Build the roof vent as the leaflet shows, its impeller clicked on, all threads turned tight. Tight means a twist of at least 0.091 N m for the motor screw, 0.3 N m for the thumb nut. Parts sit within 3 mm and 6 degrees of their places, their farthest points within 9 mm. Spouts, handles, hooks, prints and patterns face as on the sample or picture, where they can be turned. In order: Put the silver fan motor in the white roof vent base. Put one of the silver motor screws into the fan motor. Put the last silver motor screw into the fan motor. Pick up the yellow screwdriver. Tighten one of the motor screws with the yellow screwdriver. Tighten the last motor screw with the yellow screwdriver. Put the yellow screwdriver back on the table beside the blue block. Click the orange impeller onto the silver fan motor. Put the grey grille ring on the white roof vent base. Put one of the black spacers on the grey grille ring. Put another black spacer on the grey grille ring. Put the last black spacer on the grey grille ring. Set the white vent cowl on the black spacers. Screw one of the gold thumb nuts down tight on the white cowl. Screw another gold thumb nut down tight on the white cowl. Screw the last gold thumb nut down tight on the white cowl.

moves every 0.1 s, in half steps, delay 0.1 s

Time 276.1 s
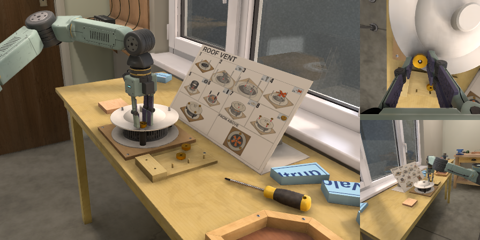C524 R471618513500600500575500566029e389556552

R501500502500508500500
R501500502500546500500e502522508
R501500502500588500500
R501500502500608500500
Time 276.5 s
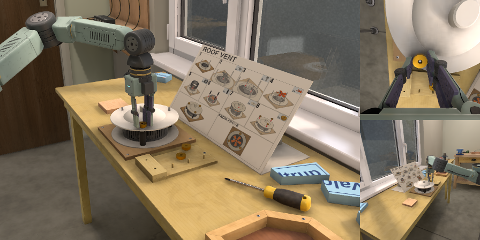C524 R471618513500600500584500555028e390558552

R501500502500614500500
R501500502500612500500
R503500501500612500500
R503500503500612500500
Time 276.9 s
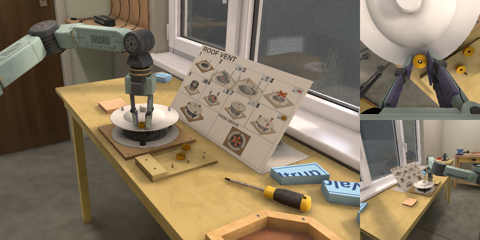C524 R471618513500600500597500476028e391564554

R503500503500614500500
R503500503500612500500e506534506
R503500501500614500500
R503500501499612498500
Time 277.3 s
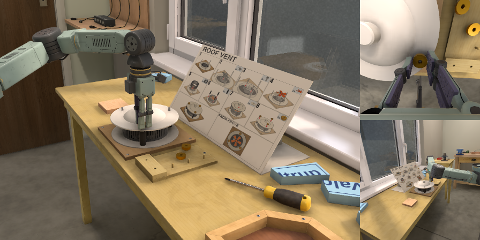C524 R471618513499600500547500412028e392570555

R504500501499612498500
R504500501499612498500e497490499
R504500501499612498500
R504500501499612498500
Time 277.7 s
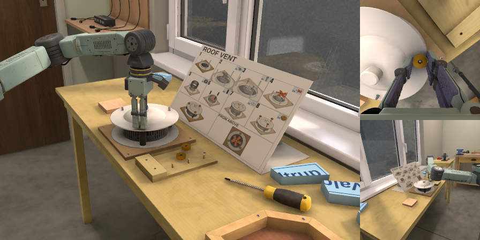C524 R471618513499600500467500406028e393572556

R504500501499614498500e500500500
R504500499499614498500e497488499
R502500499499614498500
R502500499499610498500
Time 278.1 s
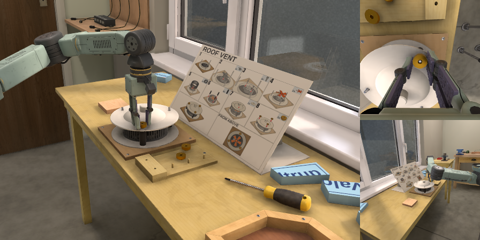C524 R471618513500600500408499462028e393572556

R502500499500614500500e502500499
R502500499500614500500e497488499
R502500499499612498500
R502500499499612498500
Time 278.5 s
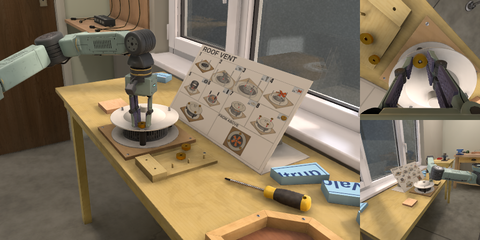C524 R471619513499600500410500543028e393572556

R502500499500612500500e497490499
R502500499500610500500
R500500500499612498500e500500500
R500500500499612498500
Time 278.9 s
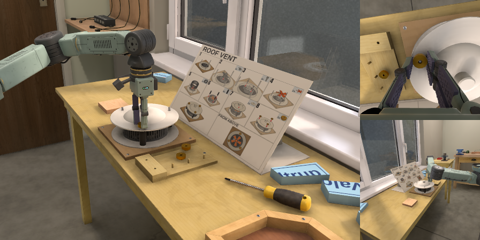C524 R471619513499600500470500596028e393572555

R500500500500604500500
R500500500500568500500
hold
hold
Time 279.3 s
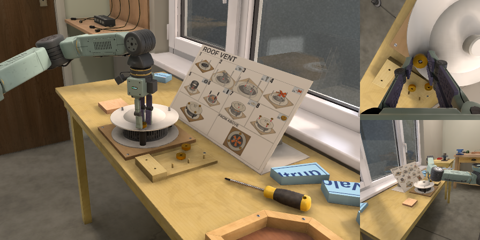C524 R471619513500600500538500592028e393575556

hold
R503500501500500500510
R503500501500500500508
hold
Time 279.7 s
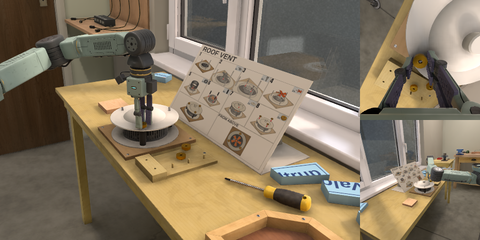C524 R471619513500600500540500592030e393575556

hold
R498500501500480500500
R498498501500442500500
R500498500500416500500
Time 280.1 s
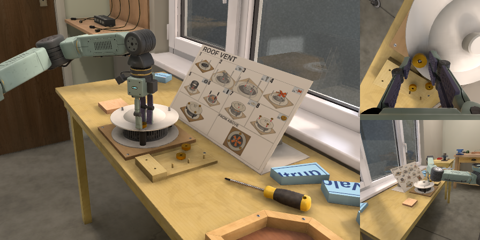C524 R471619513500600500535500594036e393575556

R501500497500408500500
R500500500500406500500
R500500500500406500500
R500500500500406500500
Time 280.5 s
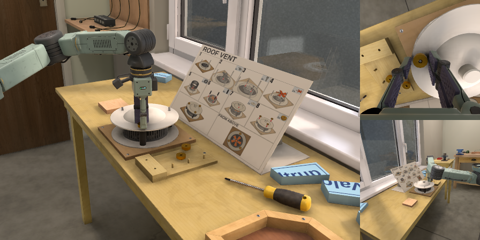C524 R471618513500600500478500598036e392571555

R500500500500408500500
R500500500500404500500
R500500500500406500500
R500500500500406500500
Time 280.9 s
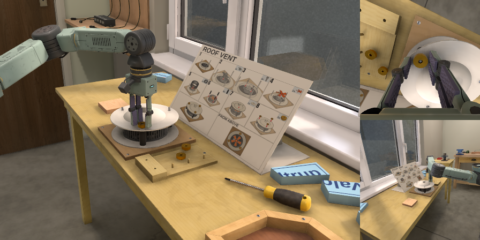C524 R471618513500600500415500553036e391566555

R500500500500408500500
R500502500500426500500
R501500502500466500500
hold
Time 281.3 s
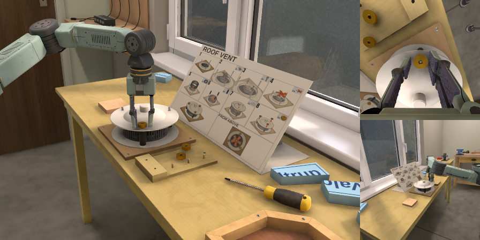C524 R471619513500600500400500491036e391562554

R500500500
hold
R500500500500500500500
R500500500500500500480
hold
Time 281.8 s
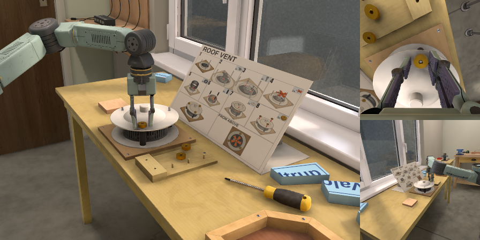C524 R471619513500600500401500487036e391562553

hold
hold
hold
hold
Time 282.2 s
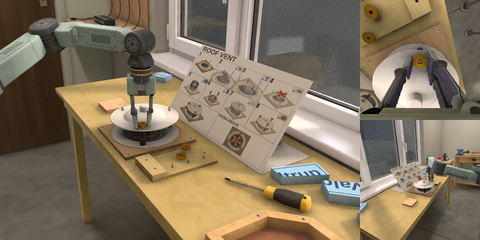C524 R471619513500600500401500488028e391562553

R502500499499504498500
R502500499499524498500
R502500499500544500500
R503500501500556500500
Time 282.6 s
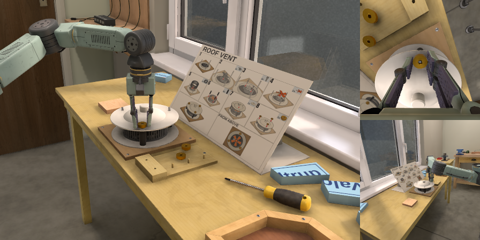C524 R471619513500600500400500498028e390562554

R503500501500558500500
R503500501499560498500
R503500501501556497500
R503500501502536499500
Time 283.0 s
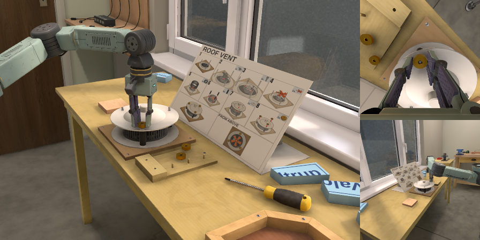C524 R471619513500600500408500539028e391565554

hold
hold
R502500499499502498511
hold
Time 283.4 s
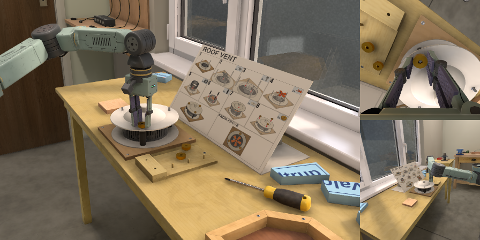C524 R471619513500600500412500548028e392566555

hold
hold
hold
hold
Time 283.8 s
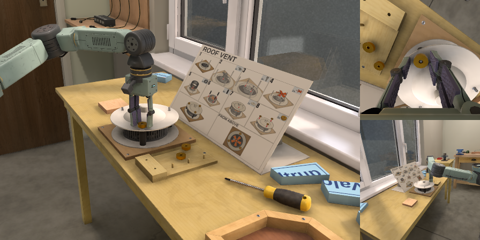C524 R471619513500600500412500548039e391566555

R498500501500500500461
R496500501
R496500501
R498500501500502500500
R498500501501516502500
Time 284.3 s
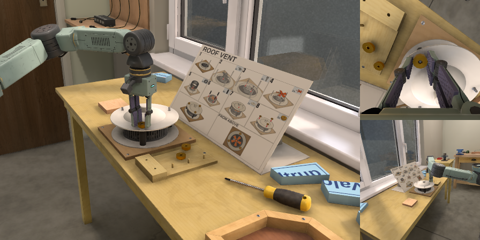C524 R471619513501600500412501548029e391566555

R498500501501532502500
R498500501501540502500
R498500501500538500500
R498500501500526500500
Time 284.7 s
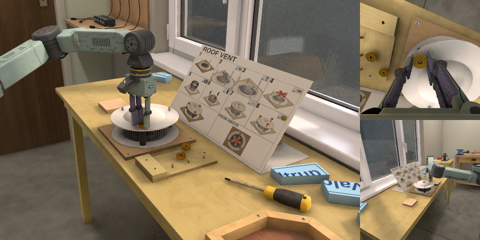C524 R471619513500600500425500566028e391568555

hold
hold
hold
hold
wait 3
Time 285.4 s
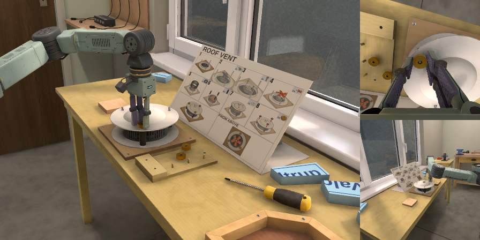C524 R471619513500600500431500572028e391568555

R498500501500500500511
hold
hold
hold
hold
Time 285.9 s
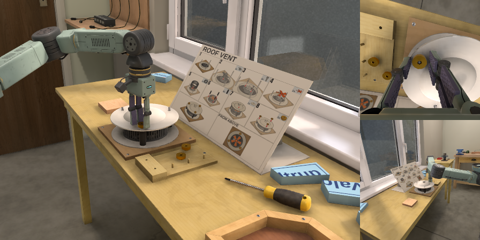C524 R470618513500600500431500572039e391569555

hold
R501482502
R504466501500492500500
R520462496500460500500
